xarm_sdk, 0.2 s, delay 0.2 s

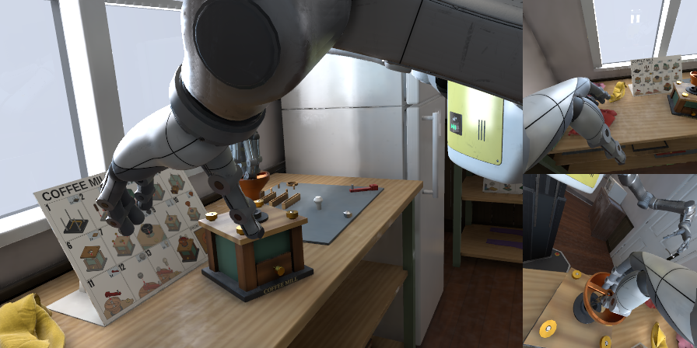R 547 -160 245, 1 5 -100, -43 90 5, 11, tips 16 36 133, 25 61 135, 8 65 135, -12 47 60. L 582 419 342, -9 -50 -86, -94 33 -10, 104, tips 9 10 133, 25 -112 135, 6 -113 135, -11 -113 131. Base. Camera 514 845 473, 0 -97 -23, -100 2 -8
right.set_servo_cartesian([547.3, -159.8, 244.7, 177.4, 1.8, -154.8])
right.set_gripper_position(91)
right.move_thumb(16.2, 35.8, 133.4)
right.move_index(25.5, 60.9, 135.3)
right.move_middle(7.6, 65.4, 135.3)
right.move_ring(-11.6, 47.0, 60.1)
left.set_servo_cartesian([582.4, 418.8, 342.2, -173.6, -30.2, -112.9])
left.set_gripper_position(850)
left.move_thumb(8.8, 9.9, 133.1)
left.move_index(24.9, -112.5, 134.8)
left.move_middle(6.5, -112.6, 135.3)
left.move_ring(-11.3, -113.1, 131.3)
base.move(0.0, 0.0, 0.0)

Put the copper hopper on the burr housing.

right.set_servo_cartesian([547.3, -160.0, 224.7, 177.3, 1.9, -155.0])
right.set_gripper_position(0)
right.move_thumb(15.8, 58.4, 125.5)
right.move_index(23.8, 53.7, 132.8)
right.move_middle(5.5, 51.6, 128.5)
right.move_ring(-11.1, 46.4, 60.2)
left.set_servo_cartesian([582.4, 418.9, 342.1, -173.6, -30.2, -112.9])
